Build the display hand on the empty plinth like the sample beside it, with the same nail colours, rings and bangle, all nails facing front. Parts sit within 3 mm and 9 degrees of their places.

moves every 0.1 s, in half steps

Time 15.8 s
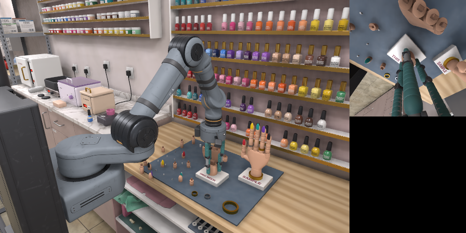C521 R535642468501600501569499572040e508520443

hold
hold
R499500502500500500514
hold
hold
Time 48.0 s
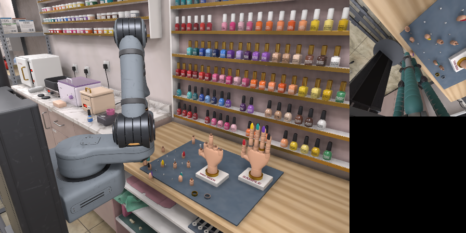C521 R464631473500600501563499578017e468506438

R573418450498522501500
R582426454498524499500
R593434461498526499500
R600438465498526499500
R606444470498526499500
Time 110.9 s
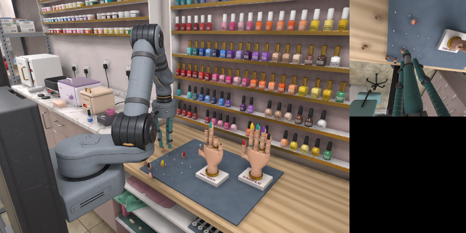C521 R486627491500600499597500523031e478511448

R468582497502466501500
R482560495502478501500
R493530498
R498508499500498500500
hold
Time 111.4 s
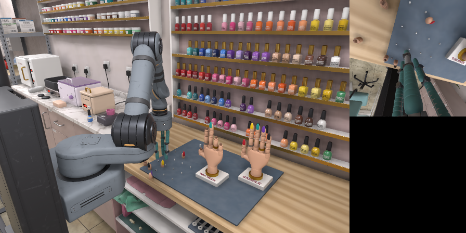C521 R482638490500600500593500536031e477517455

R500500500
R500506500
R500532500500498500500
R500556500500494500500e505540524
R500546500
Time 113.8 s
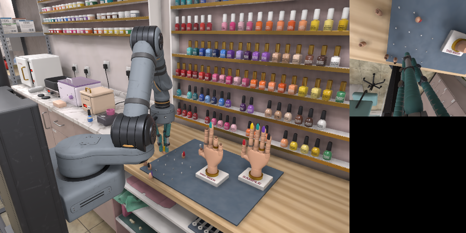C521 R485629489500600501597500524016e478512446

R551396488498554501500
R558400485498556499500
R568408483498558499500
R577414480498560499500
R587424477500558500500
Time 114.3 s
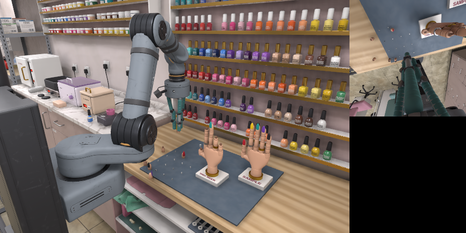C521 R503599485500600500594500467016e482504434

R593436476500554500500
R597452475498546499500
R593468478498538499500
R576486482499526498500
R556500486499516498500
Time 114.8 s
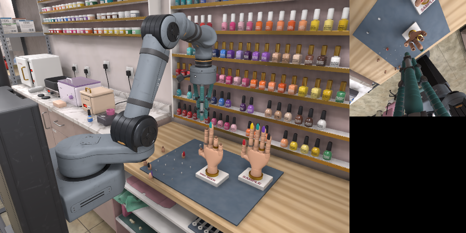C521 R526588479499600500575501434016e491506433

R531504491499508498500
hold
hold
hold
R496508487501488498500
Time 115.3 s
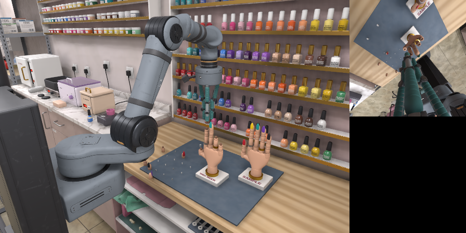C521 R530588478500600500572500431016e493507433

R491516476503478497500
R492514479504486499500
R496512493
R500516500
R501516502500498500500
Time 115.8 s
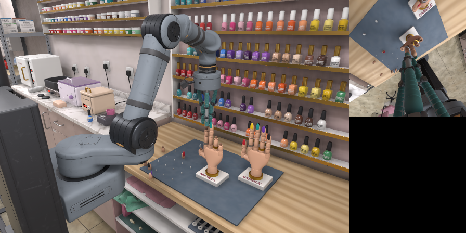C521 R529592474501600502579500439016e491505429

R500514500500496500500
R499514498500496500500
hold
R500502500500498500500
R500502500
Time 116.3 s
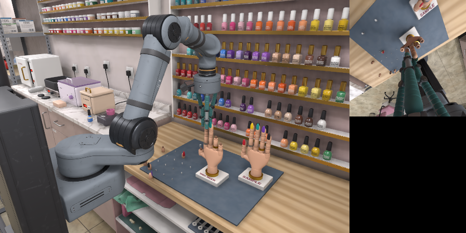C521 R529595474501600502581500441016e491506429

hold
R500502500500500500510
R500502500500500500509
hold
hold
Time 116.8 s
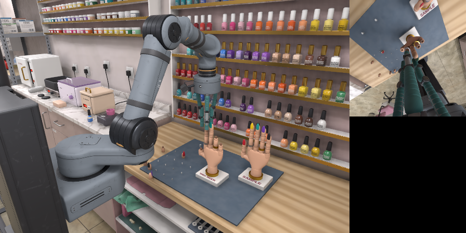C521 R529595474501600502581500441025e491506429

R500496500
R500478500
R496456501500500500506
R479442512500502500500
R455444525
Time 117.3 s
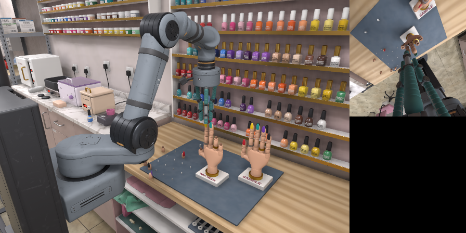C521 R527587475501600503580501441029e489504428

R428472539498504501500e471494508
R408504549498504501500
R402524551498504501500
R401534553501506502500
R403542553501506502500
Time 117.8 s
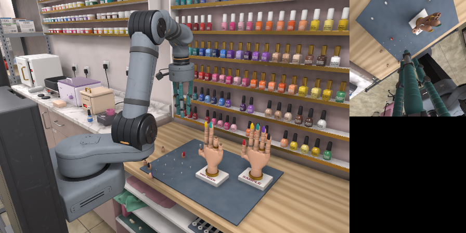C521 R503587488501600501578500437031e480503433

R406548550501506502500
R408554549501506502500
R410558549501506502500
R413562546501506502500
R417566544501506502500
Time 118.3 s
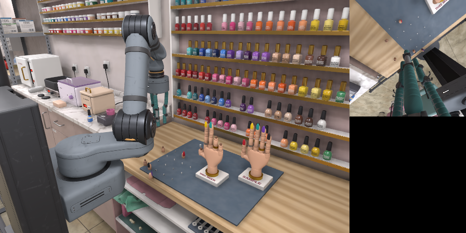C521 R478603501501600500574500433031e472506447

R419572544501506502500
R423578543502506501500
R428584539502506501500
R437588533501504502500e469552559
R446588530501504502500e470552556
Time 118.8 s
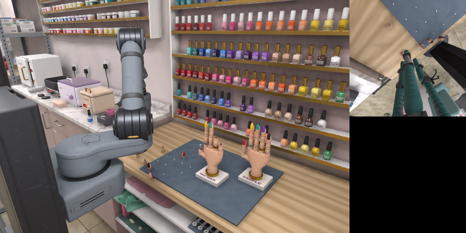C521 R457625512500600499570499429031e462516465

R457584525502504501500e472548554
R470570519e480544539
R480552512
R493526504502502501500
R501508502
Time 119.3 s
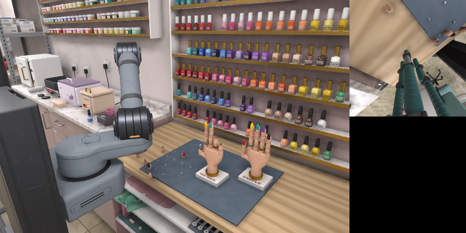C521 R449642516500600500568500427031e457526475

R502500501
hold
hold
hold
R502526499500490500500
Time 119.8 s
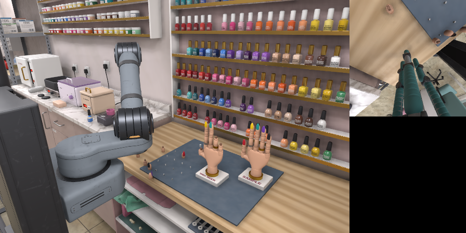C521 R449642516500600500569500428031e457526475

R503548497500484500500
R501540498500490500500
R500518500500496500500
hold
R500500500500500500479
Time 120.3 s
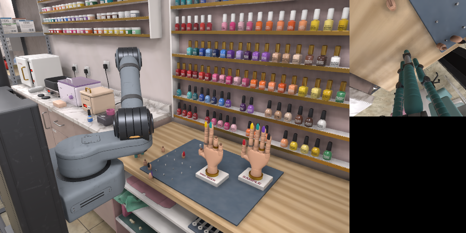C521 R449649516500600500574500433031e457531478

hold
hold
hold
hold
hold
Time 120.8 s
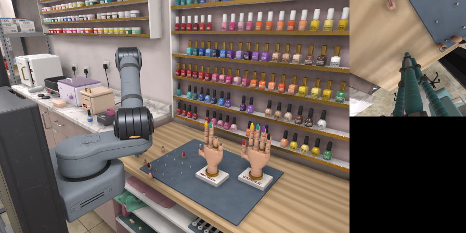C521 R449649516500600500574500433016e457531478

hold
R500500500500500500494
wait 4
R508478498
R517456493500496500500
R536436481500492500500
R554426470500488500500
